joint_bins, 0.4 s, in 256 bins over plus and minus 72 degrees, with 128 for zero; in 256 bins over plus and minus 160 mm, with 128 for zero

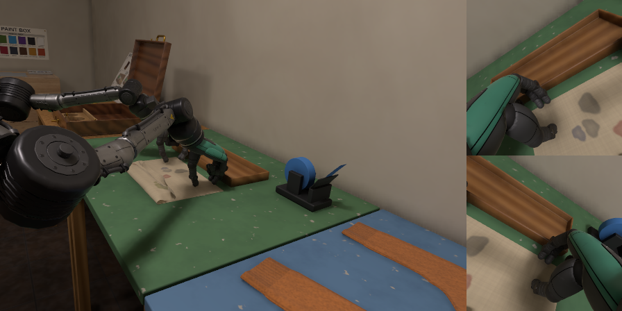R joints 55 28 -53 87 29 -64 48, 626 -85 798, 4 14 -99, 100 2 4, 34, tips 15 22 124, 23 72 126, 6 71 125, -10 40 66, -21 39 60. L joints 48 25 -43 88 24 -67 44, 625 100 799, 4 -14 -99, -100 -1 -4, 35, tips 15 -22 124, 24 -72 125, 6 -72 125, -10 -40 66, -22 -39 60. Torso joints 217. Base. Camera 229 -752 1120, 55 77 -31, 82 -56 8

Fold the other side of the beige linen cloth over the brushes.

127 127 128 126 127 130 128 91 128 128 128 128 128 128 128 128 128 128 128 128 128 128 128 127 128 128 127 127 130 128 92 128 128 128 128 128 128 128 128 128 128 128 128 128 128 128 128 128 128 128
